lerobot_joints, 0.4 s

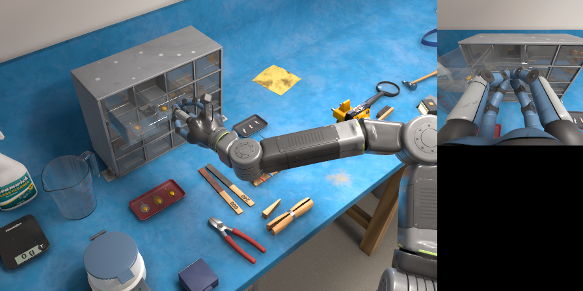R joints -80 -52 -87 115 31 -54 58, 555 -386 264, 74 -67 -5, -50 -49 -71, 2, tips 0 -8 146, 9 0 145, -1 9 146, -9 1 146. Camera 358 404 936, 8 -70 -70, -99 -12 0
{"j1.pos": -79.5, "j2.pos": -52.3, "j3.pos": -86.7, "j4.pos": 114.7, "j5.pos": 30.9, "j6.pos": -53.9, "j7.pos": 58.4, "grip.pos": 1, "thumb_x.pos": 0.0, "thumb_y.pos": -8.5, "thumb_z.pos": 146.3, "index_x.pos": 8.5, "index_y.pos": -0.5, "index_z.pos": 145.5, "middle_x.pos": -0.9, "middle_y.pos": 9.1, "middle_z.pos": 146.3, "ring_x.pos": -9.2, "ring_y.pos": 1.0, "ring_z.pos": 145.8}

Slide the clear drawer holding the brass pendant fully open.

{"j1.pos": -75.9, "j2.pos": -51.2, "j3.pos": -83.5, "j4.pos": 119.5, "j5.pos": 31.9, "j6.pos": -55.7, "j7.pos": 59.4, "grip.pos": 0, "thumb_x.pos": 0.0, "thumb_y.pos": 4.5, "thumb_z.pos": 138.3, "index_x.pos": -8.6, "index_y.pos": 0.5, "index_z.pos": 135.5, "middle_x.pos": 0.1, "middle_y.pos": -11.0, "middle_z.pos": 134.3, "ring_x.pos": 8.8, "ring_y.pos": -0.1, "ring_z.pos": 134.9}
